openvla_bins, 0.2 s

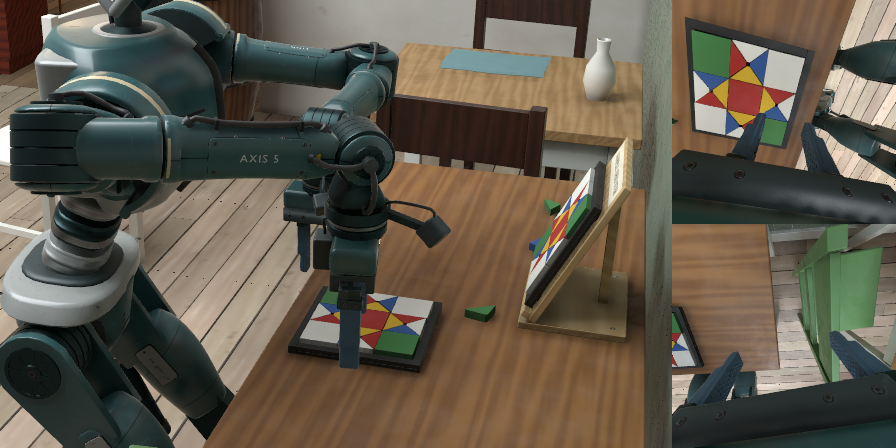R 19 115 1197, -2 91 41, -9 41 -91, 110. L -18 60 1597, -1 91 41, -97 -12 22, 46. Base. Camera 818, 2 -91 -41

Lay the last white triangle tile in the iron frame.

128 128 128 128 128 128 255 130 99 110 128 128 128 199 128 128 128
